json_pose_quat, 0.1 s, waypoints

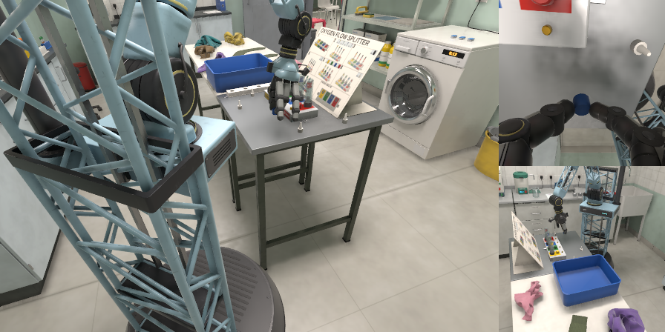R 536 -97 880, -21 16 -96, -73 -68 5, 17, tips 0 -21 174, 30 101 173, 0 19 177, -30 106 171. Base. Camera -334 -398 1290, 72 35 -60, 40 -91 -5
{"arm": {"position": [0.536, -0.097, 0.880], "rotation": [0.030, -0.908, 0.396, 0.131], "gripper": 0.017, "thumb": [0.000, -0.021, 0.174], "index": [0.030, 0.101, 0.173], "middle": [0.000, 0.019, 0.177], "ring": [-0.030, 0.106, 0.171]}, "base": [0.000, 0.000, 0.000]}

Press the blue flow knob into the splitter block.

{"arm": {"position": [0.570, -0.042, 0.931], "rotation": [-0.018, -0.988, 0.066, 0.135], "gripper": 0.003, "thumb": [0.000, 0.000, 0.166], "index": [0.030, 0.095, 0.175], "middle": [0.000, -0.012, 0.161], "ring": [-0.030, 0.108, 0.170]}}
